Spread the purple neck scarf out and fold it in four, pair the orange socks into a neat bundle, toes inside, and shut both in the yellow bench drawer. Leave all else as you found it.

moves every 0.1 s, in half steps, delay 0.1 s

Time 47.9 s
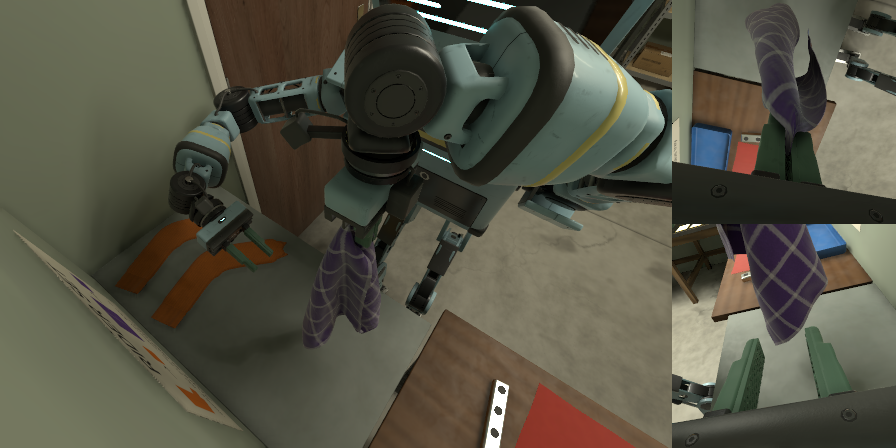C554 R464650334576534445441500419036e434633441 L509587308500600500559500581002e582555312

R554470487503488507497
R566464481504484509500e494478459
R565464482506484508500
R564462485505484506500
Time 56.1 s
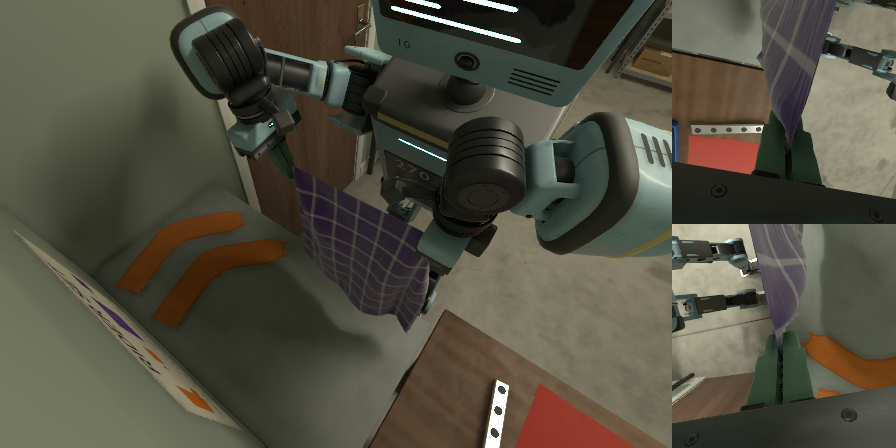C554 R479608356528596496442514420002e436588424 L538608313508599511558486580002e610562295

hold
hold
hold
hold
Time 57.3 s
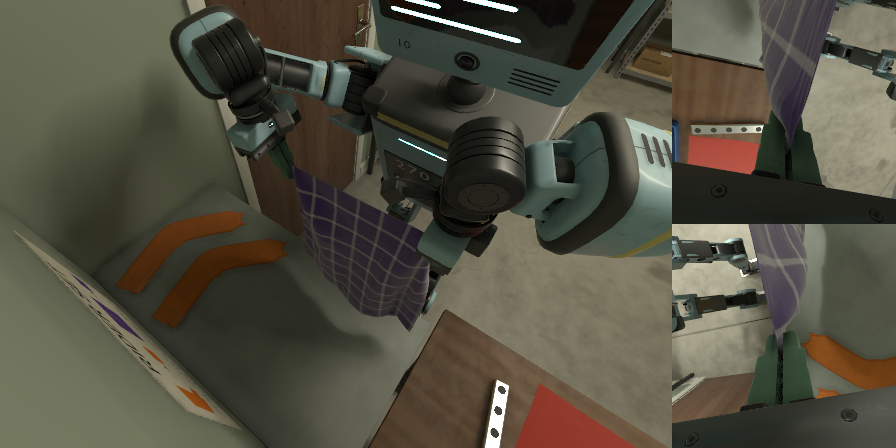C554 R479608356528596496442514420002e436588424 L538608313508599511558486580002e610562295

hold
hold
hold
hold
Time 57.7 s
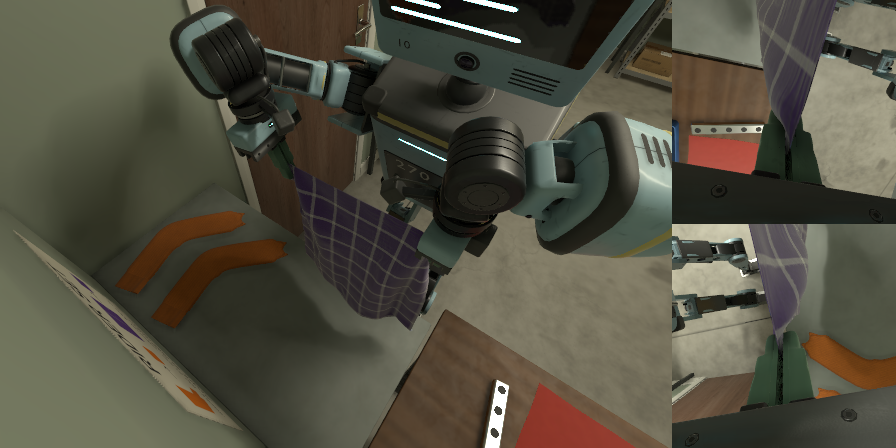C554 R479608356528596496442514420002e436588424 L538608313508599511558486580002e610562295

hold
hold
hold
R524502540504500500500e500494522 L527504538497502490500e498506496
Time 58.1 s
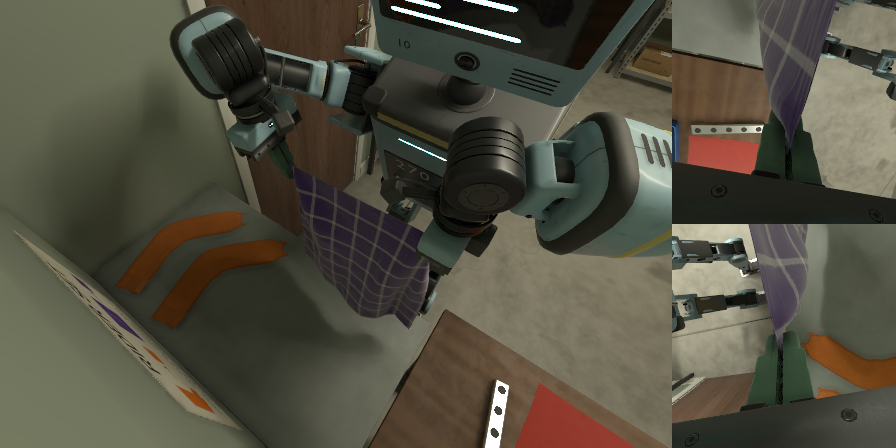C554 R479608356528596496442514420002e436588424 L538608313508599511558486580002e610562295

R548502581510498502500e498490543 L556510575495504480500
R557502601512498501500e498492547 L566510592493504477500e494494505
R556502598512498501500e499494540 L566508591495504476500e485496505
R550514585512498501500e499498536 L558520579496504478500
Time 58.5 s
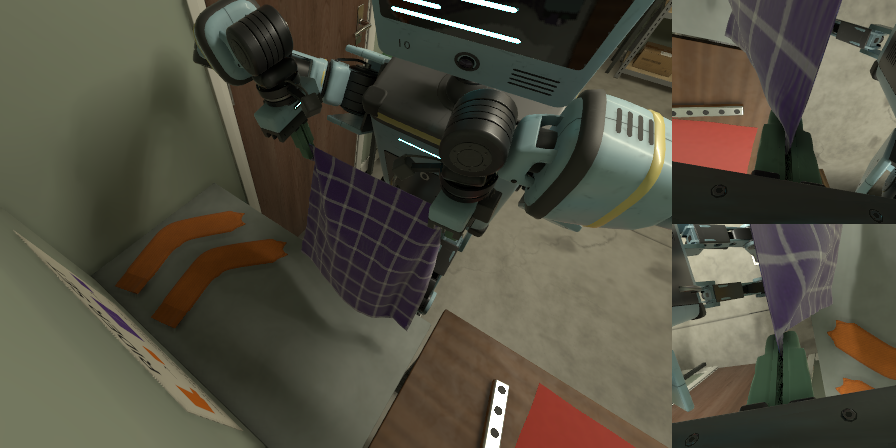C554 R489609373527596502442518420002e436587431 L550610329521598506558482579002e610561296

R540530570512500501500e497506530 L549536565498502481500e476504501
R524564540508500498500e493524523 L530568539500502487500e467534478
R508600512505500497500e487544515 L510602511e467552467
R496616497504500498500e486552509 L498616496503500496500e466552472
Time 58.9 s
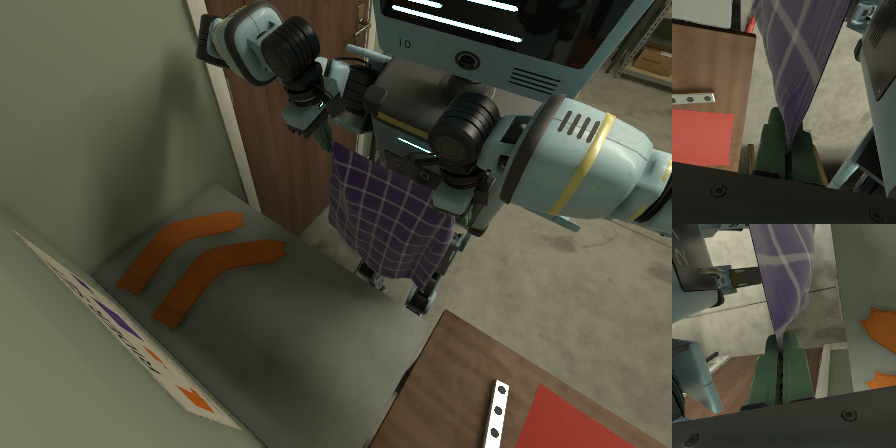C554 R496620385527596508443523421002e435589438 L559622340533594504557477579002e604563295

R495616494504500498500e487552506 L497616495503500496500e466550476
R496616495e491552504 L498616496501500497500e465554477
R496616495502500499500e492552502 L497616495501502497500e464556480
R494614492e493552499 L496614491e463562482
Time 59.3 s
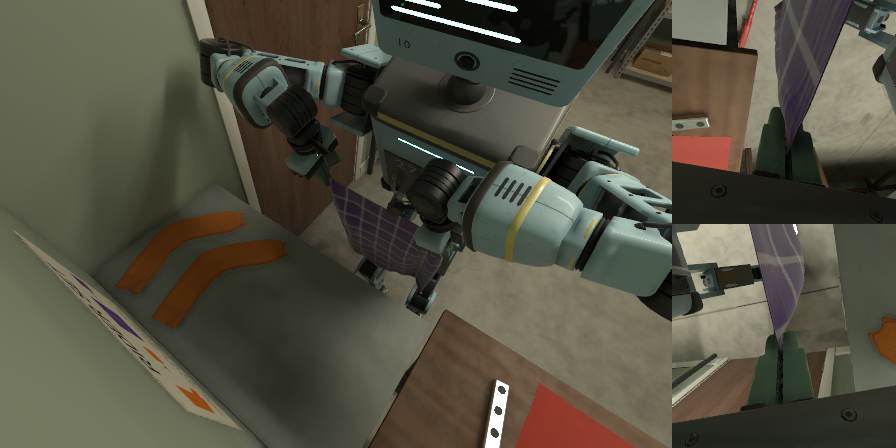C554 R495646384528595511443526422002e432600439 L558648339536593505557474578002e596575289

R489610486502500499500e495550494 L491610486502500499500e466562485
R479602470498500501500e497544488 L480602472498500501500e471554490
R466594452493500503500e499538480 L469592453493500503500
R454582436490502507500 L457578438490500507500
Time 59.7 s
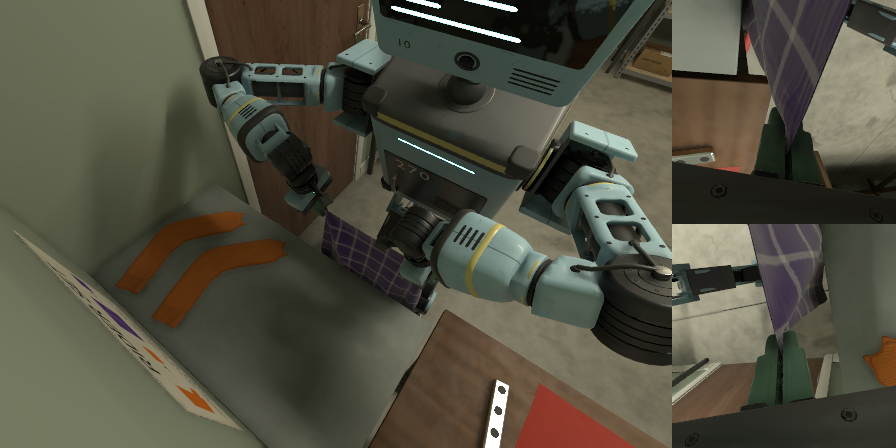C554 R492669379529595511444526422002e431611437 L554671334537593504557474578002e589588286

R443574423490502507500 L449572427490500507500
R438568417488500508500 L444566420488502508500
R437560415488500508500 L441558418488502508500
R436548413488500508500e506514453 L437546415491500509500e484526503
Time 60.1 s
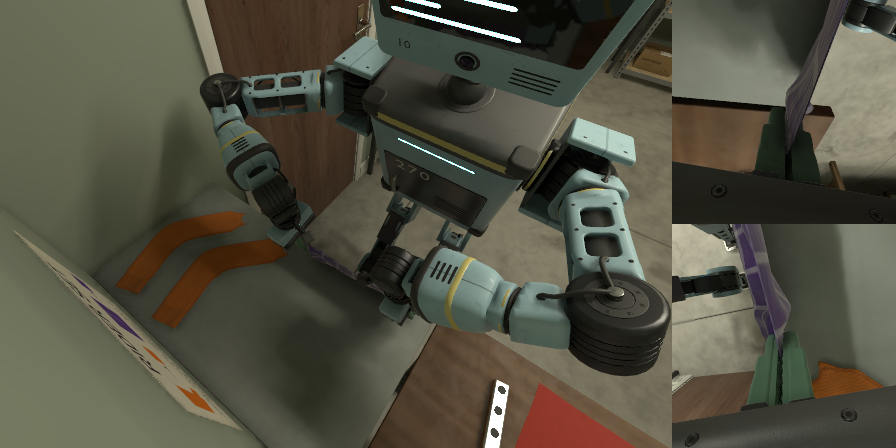C554 R480686363524597504442517420002e432618430 L543687318532595497558483580002e584598285

R434538409490500507500e506508448 L436536413492500511500e485520505
R433526406490502507500 L435526411492500511500
R434520408490502507500 L433520410494500510500
R432514404490500507500 L429514408494500512500
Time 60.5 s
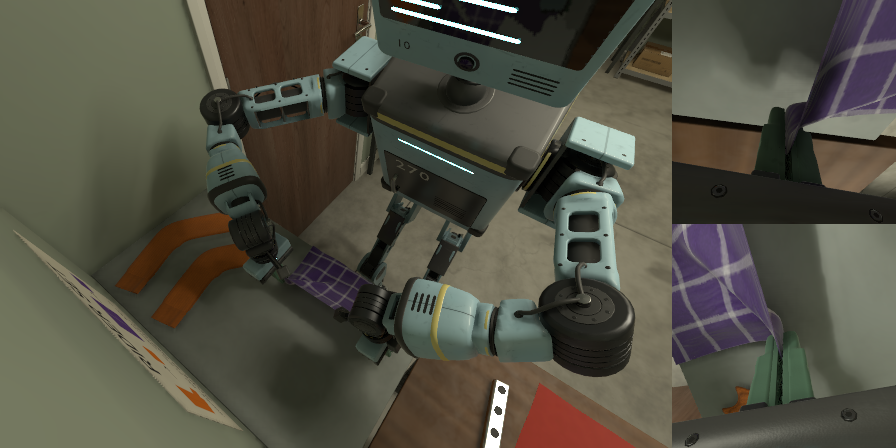C554 R466694343519598497441509419002e433622419 L529695299526596492558491581002e580604286

R432514404490500507500 L431514407494500512500
R433514406490502507500 L431514407492500511500
R434516408489502505500 L430514409492500511500
R437514410491500504500 L433512417494500512500
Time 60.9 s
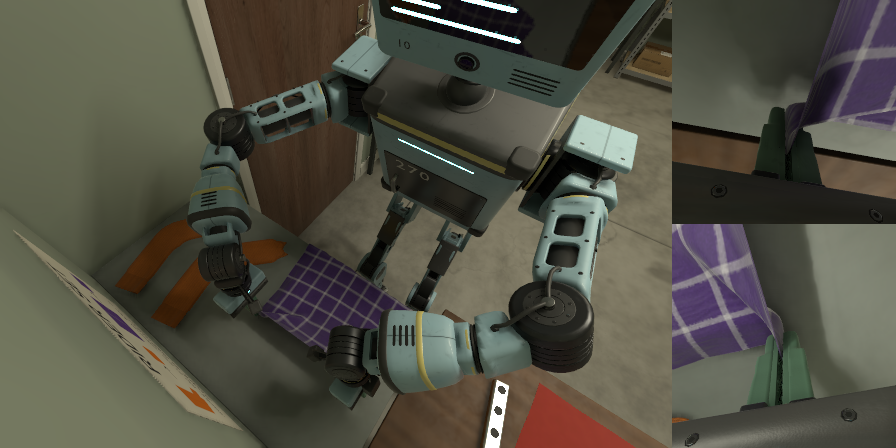C554 R451698323515599491441501419002e438625405 L514699279519597488559498581002e574611288

R443514419492500506500 L441510424496502511500
R455510435 L451508439498502510500
R467506454495500503513 L463504456498500510513
R481502474495500503500 L478500477
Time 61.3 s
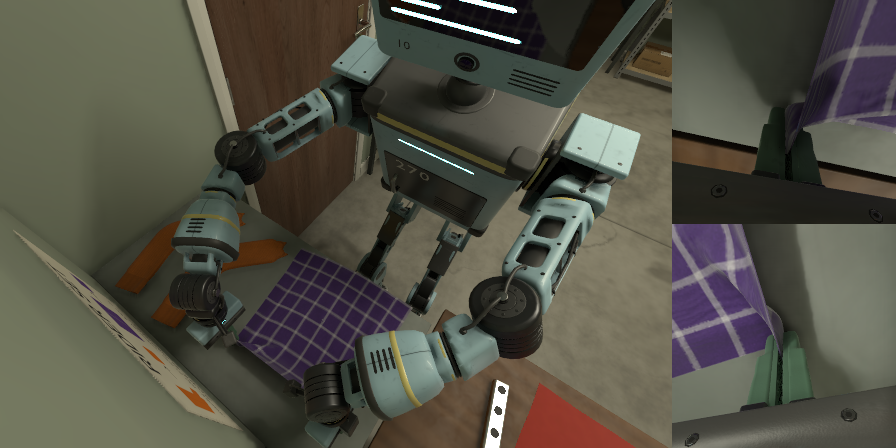C554 R440701307512598487442496419002e446629390 L503702264513598486559503581004e565621295

R492498488495502503526 L489498492497500504520
L496500497497500504500
R497498495497500504500 L495498494495500504500
R487498477487500511500 L480498476488500512500
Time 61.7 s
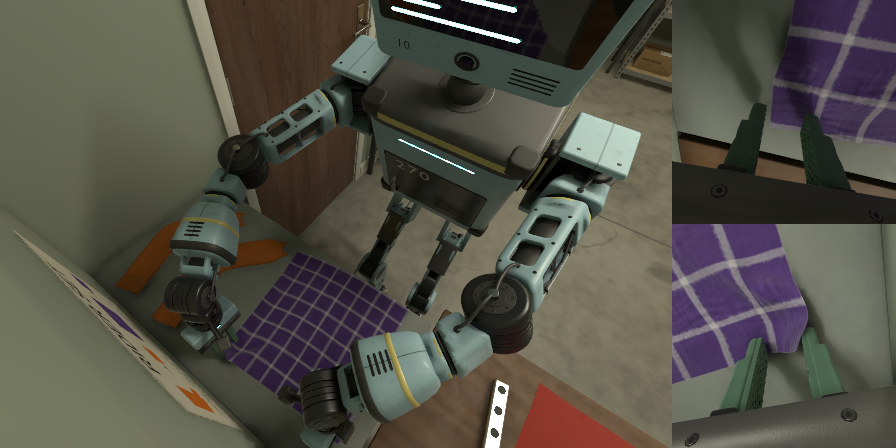C554 R438701305510598484441493419030e448630388 L501702262510598484559507581031e563623297

R477492467477500518500 L466494461484502523500
R482474477484500508500 L472476474497504526500
R497456495495502494503e490474507 L485456496516502524500
R503458507501520488500 L499458507521484521503
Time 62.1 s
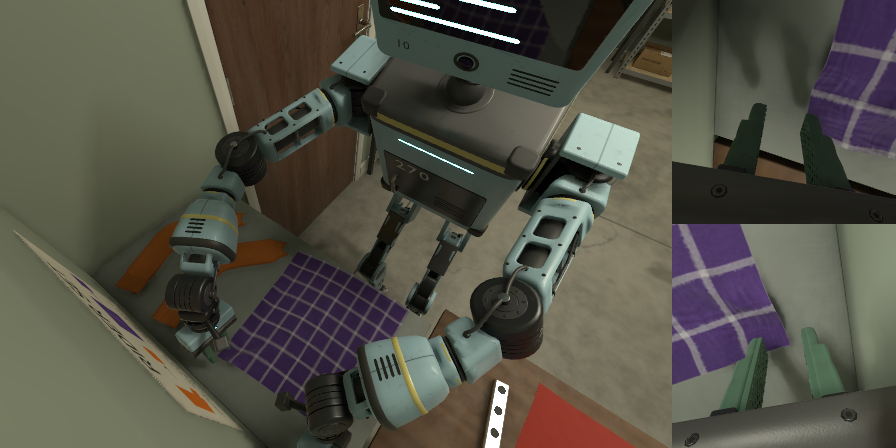C554 R435698300504596474442481421030e447629389 L495698257495598480558519579031e566621295

R503470512505538487503 L510474511520462519505e536476474
R504482513504548485500 L512484512519452516500
R502482514504552485503 L511482508518450514504
R503486516505552487500 L511486510518450514500
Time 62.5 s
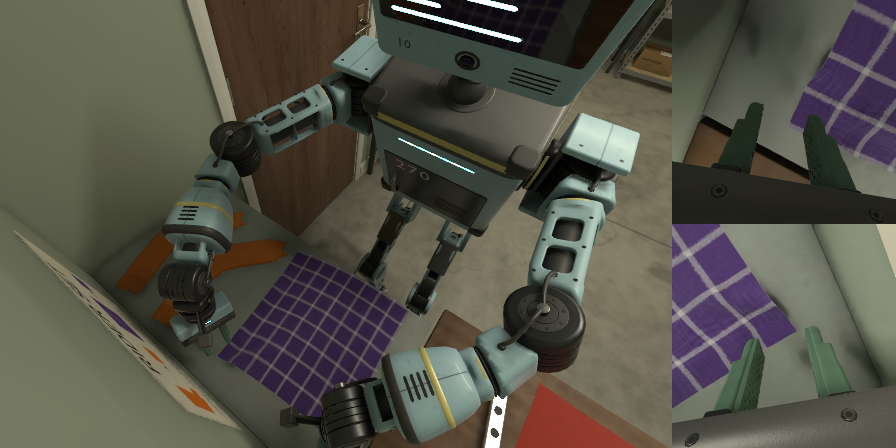C554 R435691303507596474420489441039e444624392 L497692259485599492531512594040e574616289

R502484514505552487503 L512484507517450516503
R504484513505552487500 L512484507519450516500
R503484512503548488500 L510486506517454512500
R502492508503528492500 L506492504510472506500
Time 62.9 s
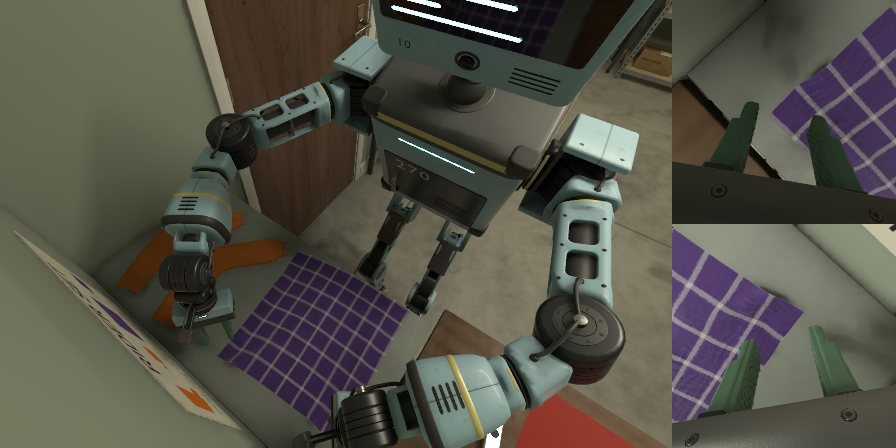C554 R436688306506597475403500476042e442622395 L499688260476597498493500600043e582613284

R500498504 L503498501504490503500
L500500500
R500500500500500500500
hold
R499506498 L501504502
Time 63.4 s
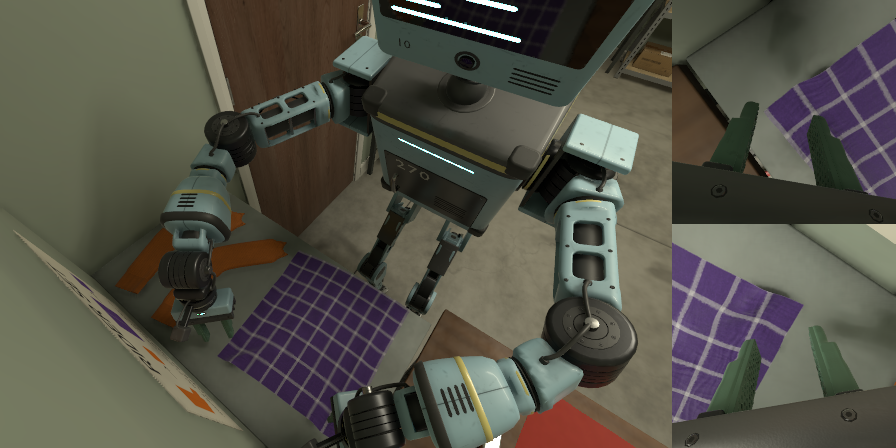C554 R436687307506597475401502484042e441621397 L500687260474597499484497599043e585613283

R498532487500494500500 L505532502500496500500
R498560477500490500500 L510560502500490500500
R496570473500488500500 L512570501500488500500
R496560478498490501500 L508560503500490500500
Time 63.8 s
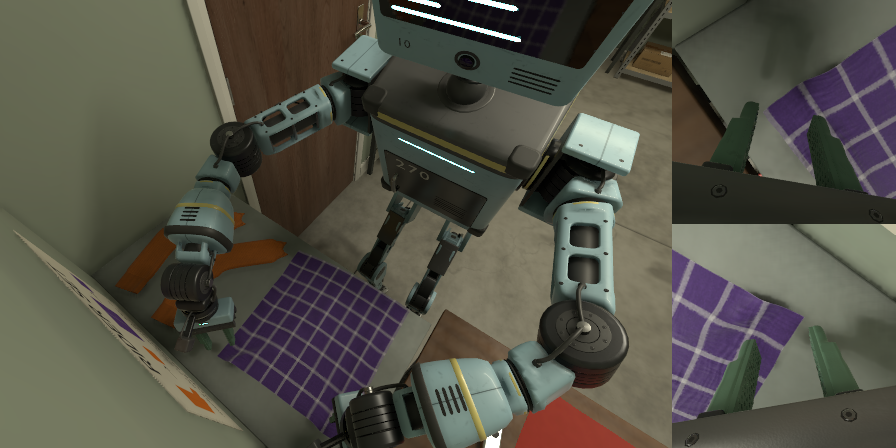C554 R436696303508597476402503479042e444626393 L501696261474597497479497598043e585616283

R498544487 L505544502
R498528496500498500500 L501526502498498501500
L500512500
hold
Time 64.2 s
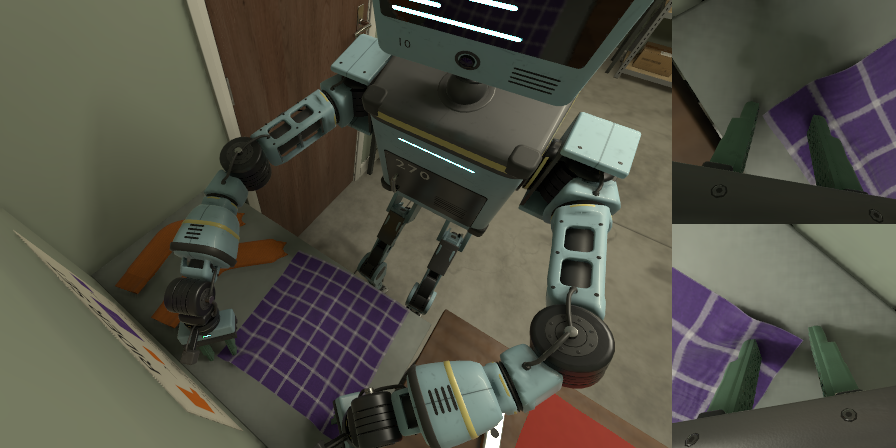C554 R435704301509596475403503475042e449631387 L502703261474596496476498597042e584621284

R500506500
hold
R501506502500500500486 L501510502500500500486
R504506503 L500510504
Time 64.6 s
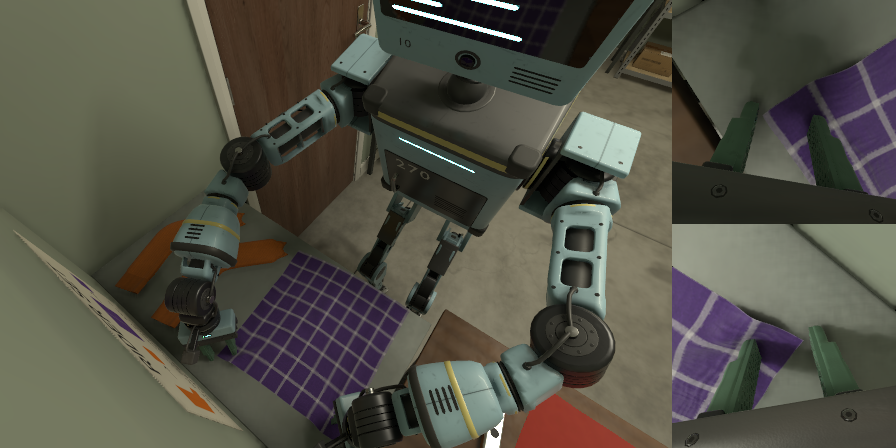C554 R435704301509596475403502475042e449631387 L502703261474596496476497597043e584621284

R508506503502500499476 L498510510499500498476
R508506503 L498508510
R510506502500500500493 L497508508499500498493
R512506503500500500493 L497508512502500499493
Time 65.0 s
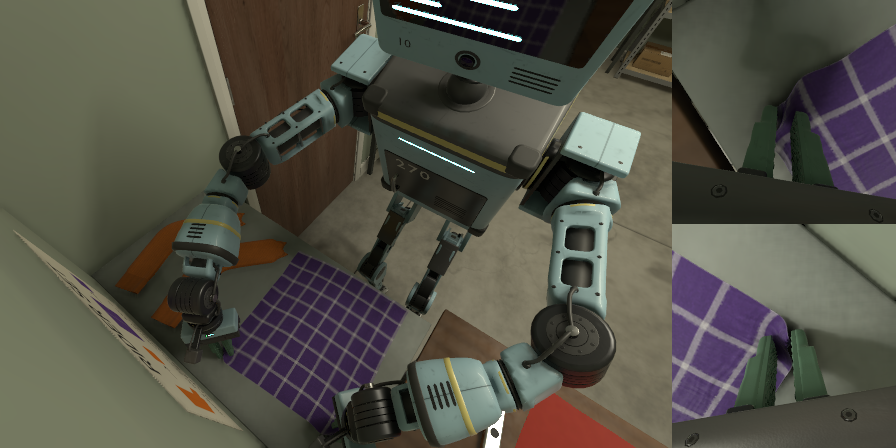C554 R437704302509596475403503475008e448631388 L502703263474596496475497597008e584620284

R511506504 L499508512
R508506503500500500495 L499508507499502498495
hold
hold
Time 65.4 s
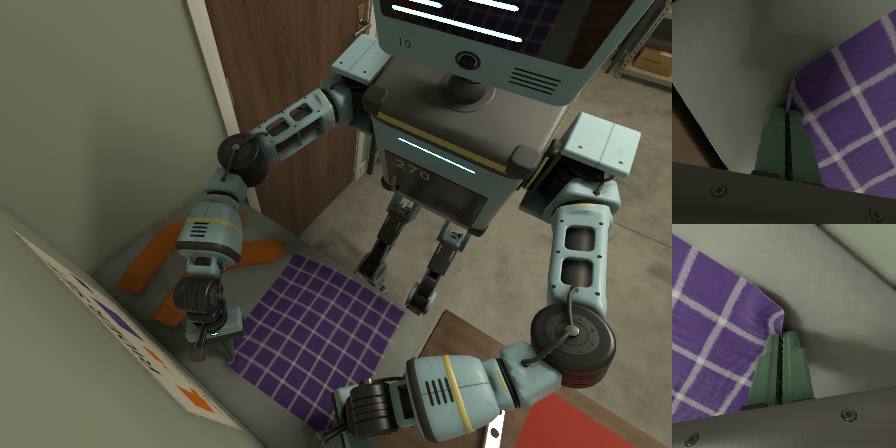C554 R439704302509596475403502475002e447631389 L501703265474596496476498597002e584620284

hold
R504470503503484501500 L507472505501516497500e511478495
R508434507503466501500 L514436511501532497500e525456488
R518414523501458502500 L523414525499540498500
R531422545502456504500 L536422547499542498500
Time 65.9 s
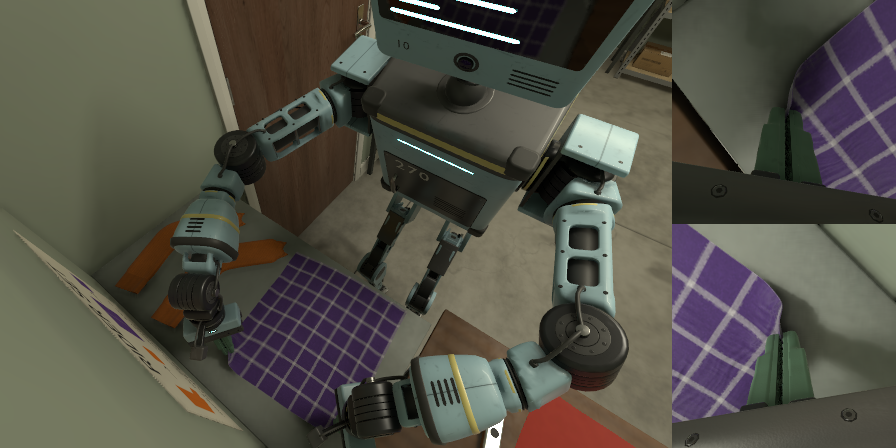C554 R440697302511597477407502464002e446628390 L502697266475597499487498599002e587615282

R537426560501454502500 L543426562499544498500
R543430570501452502500 L545432571500546496500
R546444578501454502500e470464563 L549446579500544496500
R549460583503454501500 L551460584500544496500
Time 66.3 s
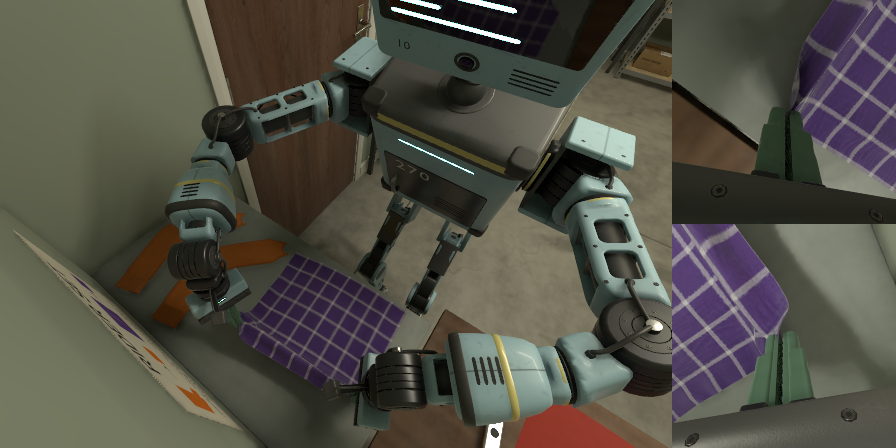C554 R448681315516597482425500434002e438619402 L511680278477597505520500598002e598604280

R551484588503456501500 L554482589499542498500
R553502592503458501500 L553502592499540498500e526488499
R555514596503460501500 L555514596501538497500e520490499
R550520591501462502500 L550516591501536497500
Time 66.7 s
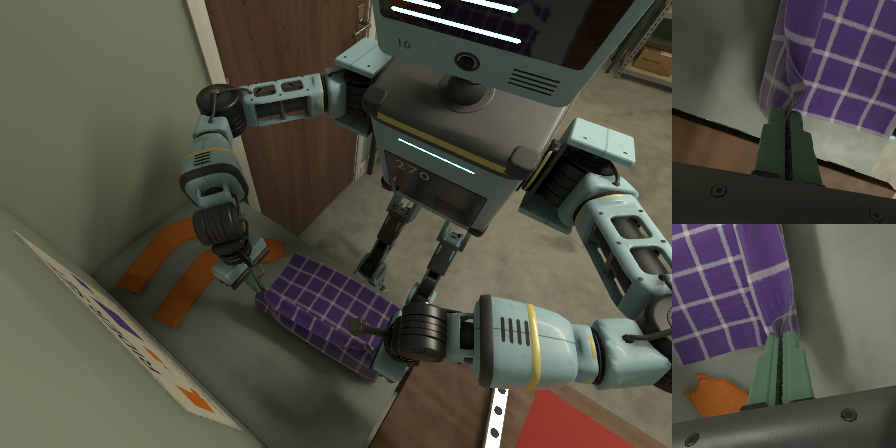C554 R459676334519598489450499413002e434616416 L523676297481598510550501587002e606600279

R532516558503476501500 L534514557501522497500
R511506519
L500502500
hold
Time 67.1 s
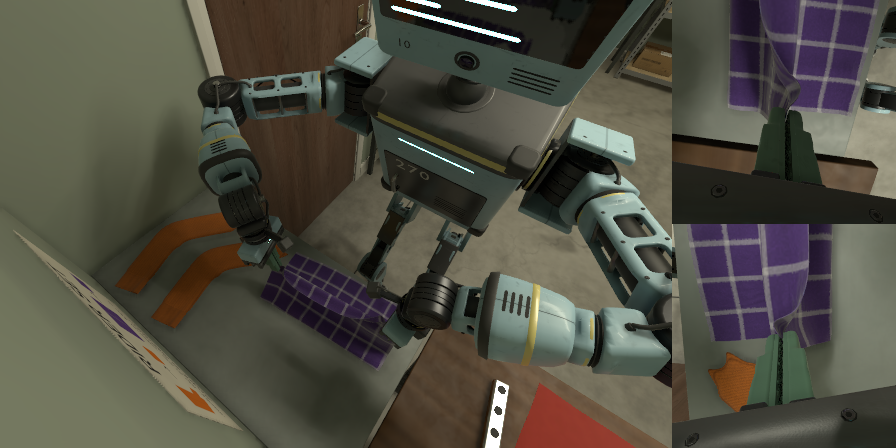C554 R466678346519598493466500406002e432617424 L530678310484598513564500577002e608599279

hold
R501500502
R501500502 L500500500500502500500
R501502502
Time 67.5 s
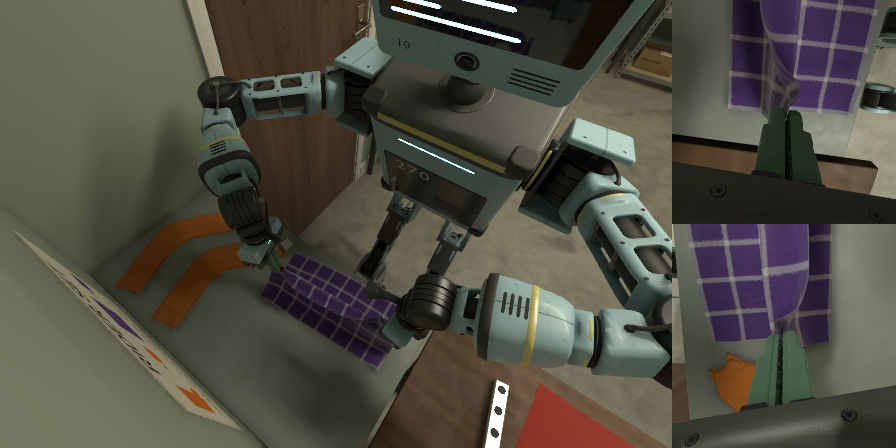C554 R466678346520598493466500406002e432617424 L530678310484598513563500577002e608599279

hold
hold
hold
hold
R500502509480498485500 L501504506502504523500
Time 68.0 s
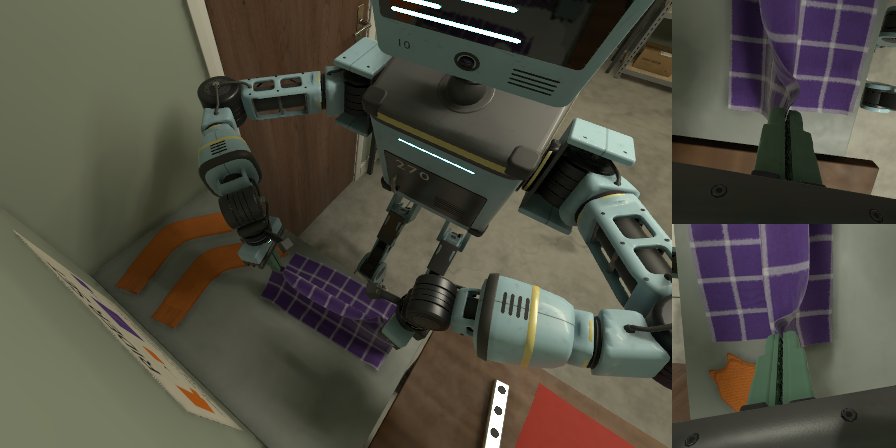C554 R466679346520598493466500406002e432617424 L530678310484598514564500577002e608599279

R498504519460496473500 L503506510505506548500
R501504524452496470500 L505504515505508557500
R504506527453494472500 L510506520502510555500
R513522536464490486500 L517522532494514538500
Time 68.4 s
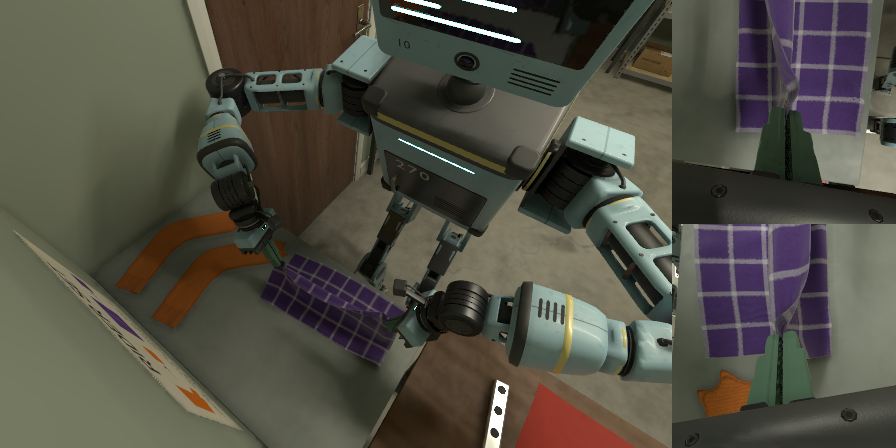C554 R466679350538587468467480408002e432621441 L531679312453587518565520574002e623606278

R521536543475488503500 L524534542485514520500
R517526532486492507500 L517526532489508510500e510522502
Le503506501
R500502500500498500500
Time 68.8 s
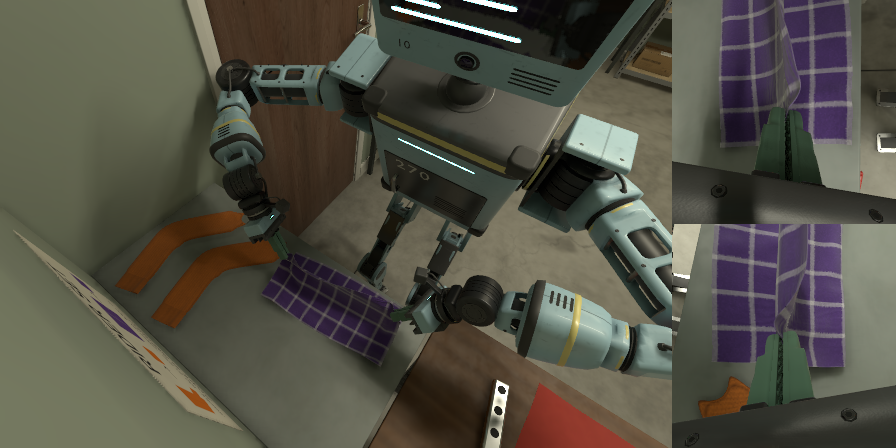C554 R470684357541580456473465410002e435623456 L534684319442580516566534567002e632614278

hold
hold
hold
hold
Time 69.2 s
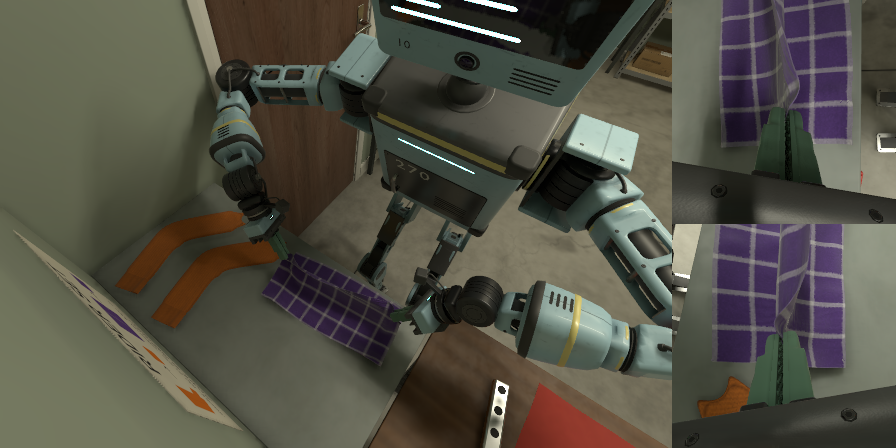C554 R469685357541580457473465410002e435623456 L534684318442580516566534567002e632614278

R499498498
hold
hold
hold
R501512511483494502500 L510512506491508513500
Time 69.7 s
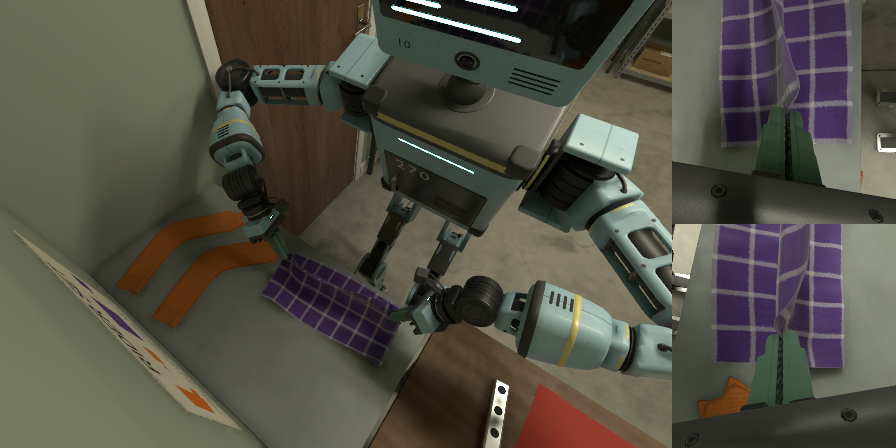C554 R469684357541580457473465410002e434623456 L534684318442580516566534567002e632614278

R503526521469486504500 L518526514481516525500
R509538529472486507500 L521536525480514523500
R514542529481490507500 L518540529485510514500
R509528518491494504500 L510528517492506506500
